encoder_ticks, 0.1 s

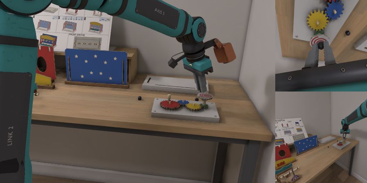R joints 28 6 102 -7 53 22, 680 -358 882, 23 -24 -94, 73 69 0, 14. Camera -252 -441 1210, 88 31 -36, 34 -94 2
2369,2116,3214,1966,2654,2294,14

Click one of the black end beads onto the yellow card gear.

2355,2097,3255,1948,2638,2350,0
